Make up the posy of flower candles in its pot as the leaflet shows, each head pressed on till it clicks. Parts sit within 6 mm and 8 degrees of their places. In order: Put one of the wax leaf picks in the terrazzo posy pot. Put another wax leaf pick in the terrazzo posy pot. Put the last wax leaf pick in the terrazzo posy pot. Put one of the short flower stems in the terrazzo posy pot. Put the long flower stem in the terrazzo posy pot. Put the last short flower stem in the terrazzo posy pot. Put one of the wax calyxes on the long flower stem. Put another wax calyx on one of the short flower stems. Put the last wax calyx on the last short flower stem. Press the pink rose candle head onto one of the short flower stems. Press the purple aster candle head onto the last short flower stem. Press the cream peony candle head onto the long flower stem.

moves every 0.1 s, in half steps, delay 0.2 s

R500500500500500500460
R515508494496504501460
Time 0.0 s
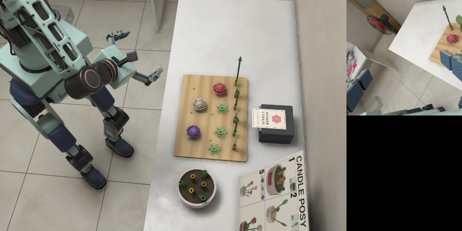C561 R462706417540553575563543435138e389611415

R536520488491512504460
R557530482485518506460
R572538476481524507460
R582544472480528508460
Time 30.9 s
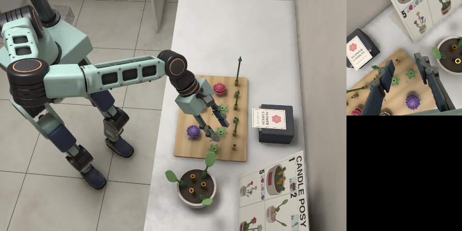C561 R517747372546585472447501415048e405663364

R533554558494476490500e527540502
R525544542497482493500e520536501
R513524523499490496500
hold
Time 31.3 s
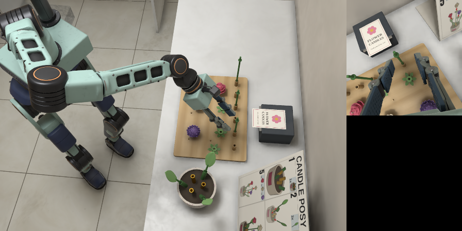C561 R526760388558579479468499405048e412672364

hold
hold
R509514496500500500482
R519526493
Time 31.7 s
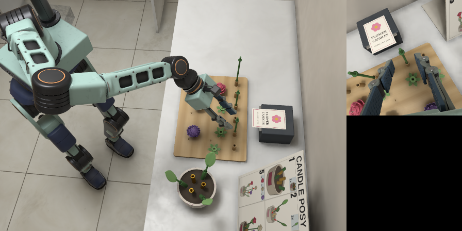C561 R527762390559578481470499405048e413674365

R523532493502500499500
R520528492
R519526493
R516520496
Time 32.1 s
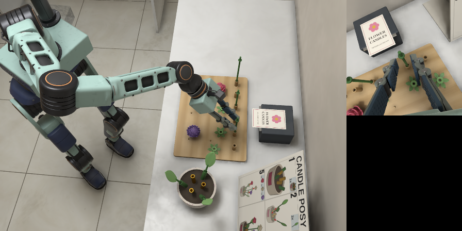C561 R530768389559578481470500405030e416678365

R507510497
R502502499
hold
hold
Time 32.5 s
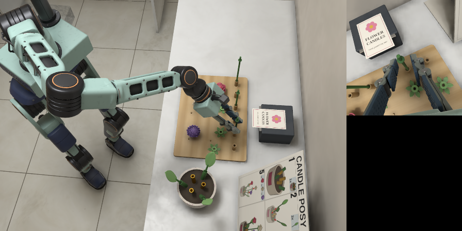C561 R533771388560578481470500405030e418681366

R500500500500500500470
hold
hold
hold
hold
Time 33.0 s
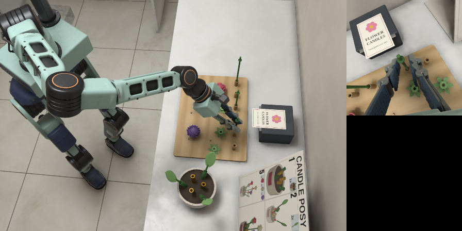C561 R533771388560578481470500405016e418681366

hold
R500490500
R500472500
R500454500
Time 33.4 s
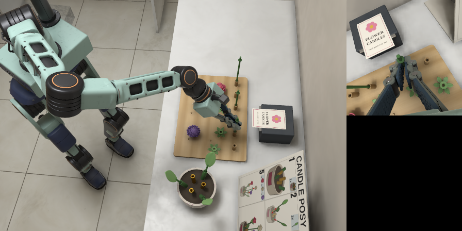C561 R533771388560578481470500405005e418681366

R497446499e489470500
R487440490497502499500e476464494
R466440474497508497500e463458489
R444444462493514494500e449456484
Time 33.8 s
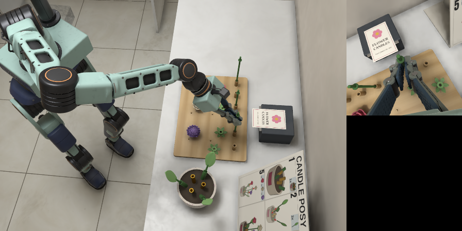C561 R532761388560578481470500405005e416676366

R429458450491516493500e439462481
R424468442489518494500e436470480
R424476437491520493500
R424484433491520493500
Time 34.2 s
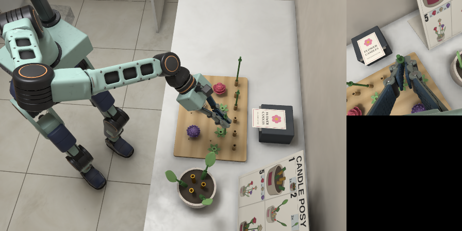C561 R522751380561574472462497408005e406667363

R427492428489520494500
R432500424490520495500
R439508425490520495500e453508484
R447510430490516495500
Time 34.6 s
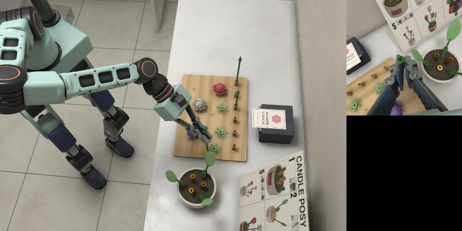C561 R506746365560568458449493414005e392662359

R456510442492514497500
R470506462495510498500
R487504484
hold
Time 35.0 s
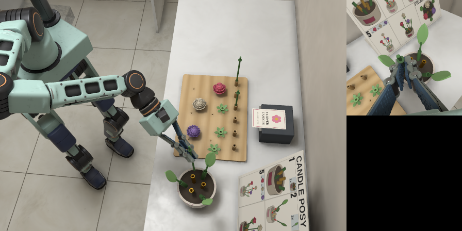C561 R493748350556563446438489422005e383664356

hold
R500500500
R499504498
R501512497
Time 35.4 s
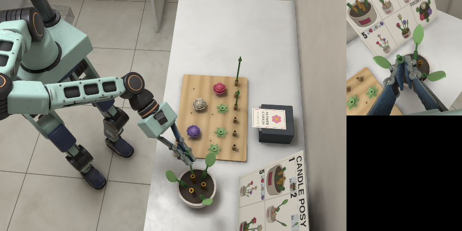C561 R493749349556562445437489423005e382664356

R503516497
R503516497
R500518496
R500520496
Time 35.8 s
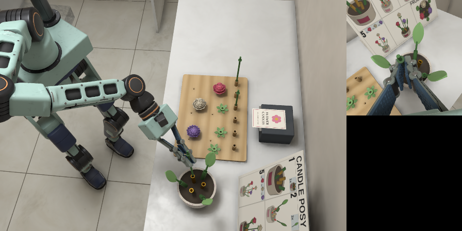C561 R493751348556562445437489423005e382666355

R502524495
R502526495
R502528493
R502526493
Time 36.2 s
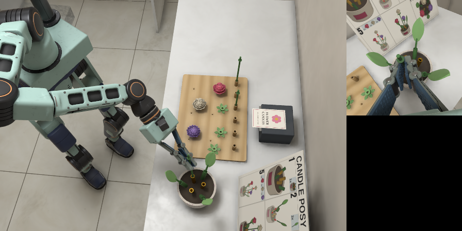C561 R493756347556562445437489423005e383669354

R503520497
hold
hold
hold
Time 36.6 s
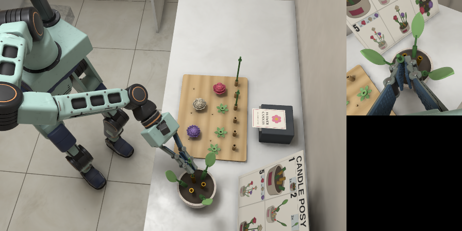C561 R494760346556562445437488423005e385673354

R499508498501500502524
hold
hold
hold
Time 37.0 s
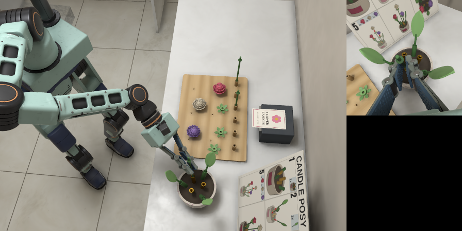C561 R493760346556562445437488423009e385673354

hold
hold
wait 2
R491488510
R481476523
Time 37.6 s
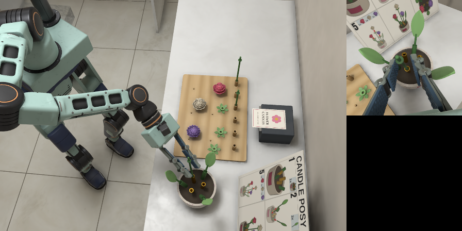C561 R494761346555562445437488423030e385673354

R475468535500498500500e477478501
R479466545502494499500e481474505
R501472564503484501500e494474507
R526480582503474503500
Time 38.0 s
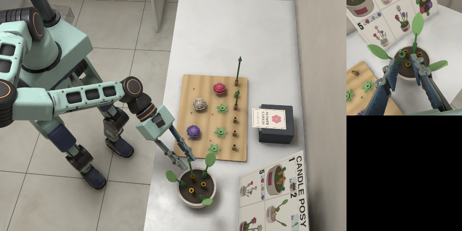C561 R489755352556562446438488422030e382669354

R544486590503468503500
R551490592503466503500
R551492592503466503500
R551494592506466504500e532494511
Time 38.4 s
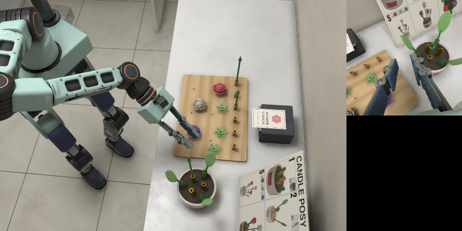C561 R494751367564564457452489413030e384664356

R551498592506464504500
R549500593505464502500
R549504593505464502500
R550508590505466502500
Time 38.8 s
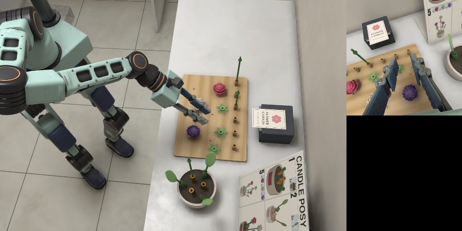C561 R505750387570567476476491403030e392663359

R550512590505466502500
R549516593503464503500e553508520
R546518591503464503500
R546522590505466502500
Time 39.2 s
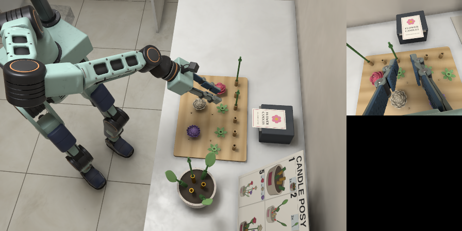C561 R516752407572569497501494400030e402662363

R547522587505466502500
R543522582506468504500
R536516570503474503500
R529512551503480501500
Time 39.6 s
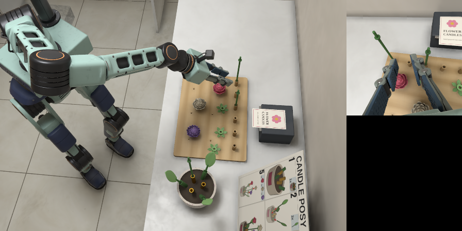C561 R527757429568571520531498405030e415663370

R515506526e526492528
R505500507500496500500e507500506
Re499502498
hold
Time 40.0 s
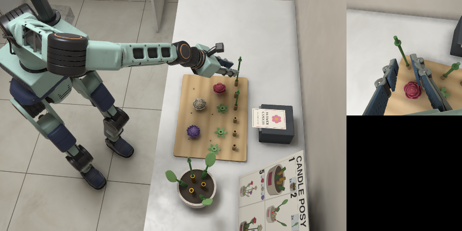C561 R532759438564571529542500409030e425659380

R501504502
R510512505
R521522509
R526528511
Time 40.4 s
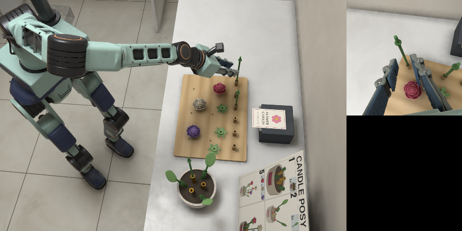C561 R532760439564571529542500409030e425660380

R525528509
R520524507
R516518507
R508508503
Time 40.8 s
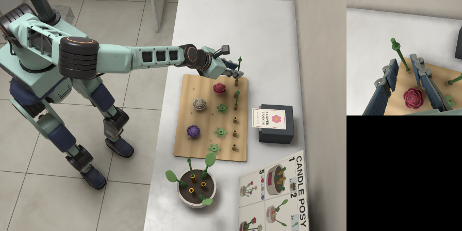C561 R537765440564571529542500409030e430665382

R503502501
R500500500
hold
R500500500500500500470
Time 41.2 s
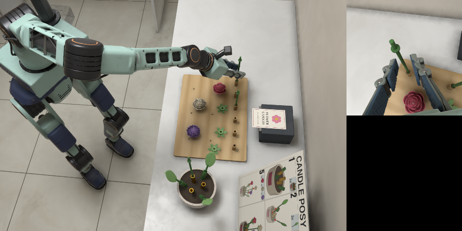C561 R539767442564571529542500409030e432667383

hold
hold
hold
hold
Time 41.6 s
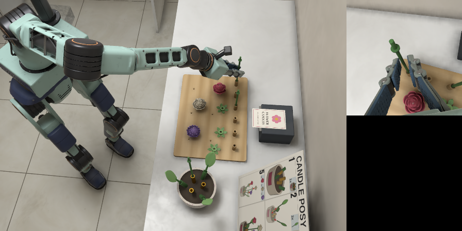C561 R539767441564571529542500409011e432667383

hold
R500498500
R500480500
R500462500
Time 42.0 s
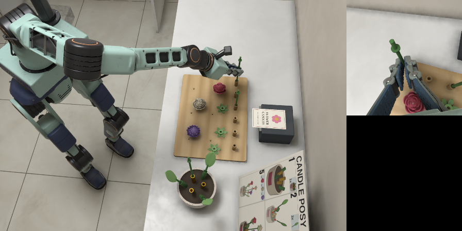C561 R539767441564571529542500409004e432667383

R497446499
R498438494500502500500e483436524
R487432477500506500500e467444502
R475430458498508501500e451444489
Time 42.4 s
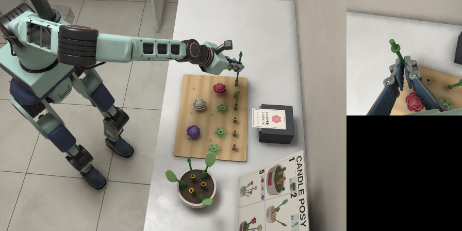C561 R539759441564571529542500409004e431659386

R460440436498512501500e440440489
R454448426498516501500e434440491
R451452418496518501500
R449452419496518501500
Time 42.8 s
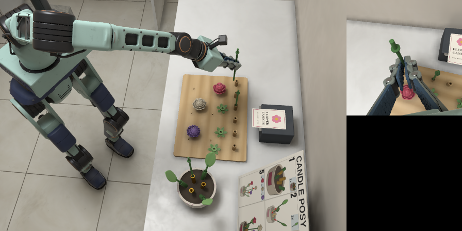C561 R533744430566571523535499406004e421646386

R448452417498518501500
R451452418498518501500
R452452416496518501500
R454454415496520501500
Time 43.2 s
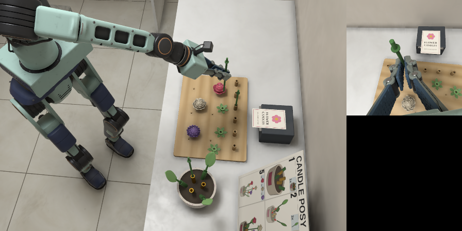C561 R522733412568572513522497402004e406633386

R456456410498522501500
R459460406498522501500
R462466403499524503500
R468472401499524503500
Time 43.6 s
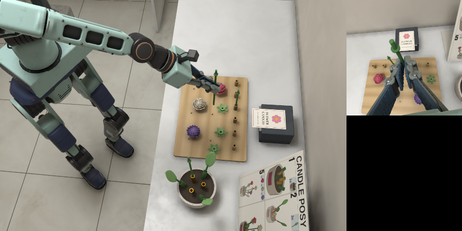C561 R512723393569572501506495400004e391627385

R477480397499526503500
R485490394499530503500
R495504393501532504500
R505514393502534506500
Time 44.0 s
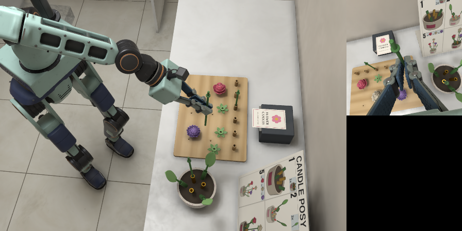C561 R506718372566574488488494401004e381626383

R512526392502534506500
R515534400501532504500
R512546420501526502500
R505560440501520502500
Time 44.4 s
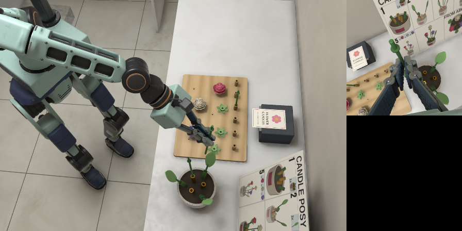C561 R507722349558577474465496407004e386629380

R498570467498512501500
R496570489498506501500
R494562502
R495552504500500500500
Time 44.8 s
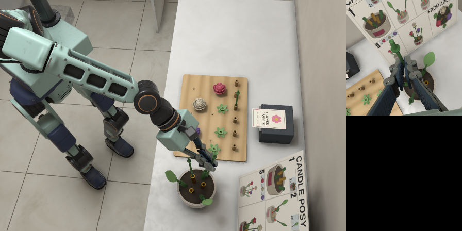C561 R508736338554578468453495412004e395636377

R496532501
R498510501
hold
hold
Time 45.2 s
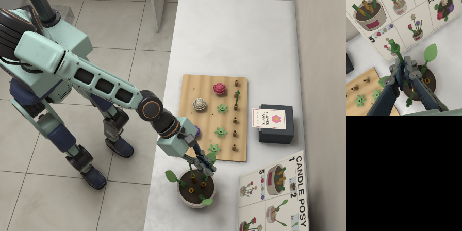C561 R507745338554578467453495412004e400638378

R495502493
R490506485
R490510487
R497512497
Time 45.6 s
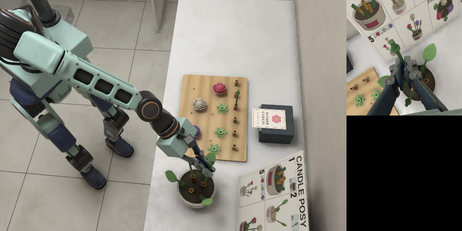C561 R506745337553578467453495412004e400638377

R499514503
R498514501
R497518499
R498522501
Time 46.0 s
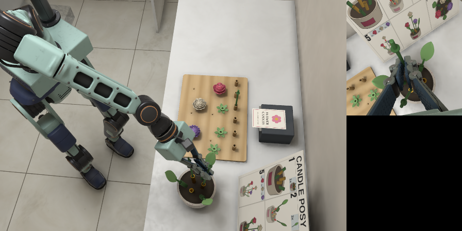C561 R505748336554578467453495412004e400639377

R498526501
R498528501
R496526501
R496524501
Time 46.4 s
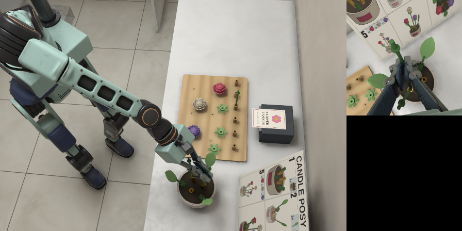C561 R505753336554578467453495412004e401641376

R498514501
R498508501
hold
hold
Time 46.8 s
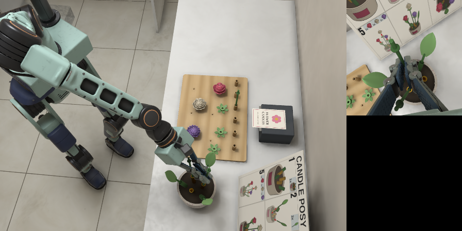C561 R504756336554577467453495412004e402643374

R498508501503500501524
hold
hold
hold
hold
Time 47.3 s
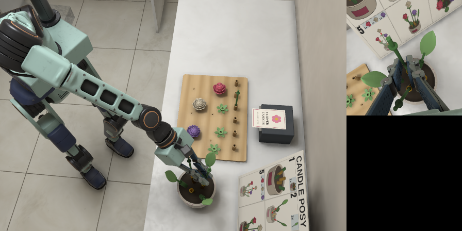C561 R504757336554578468453496412018e402643374

hold
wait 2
R490486506
R479470512
R472458522
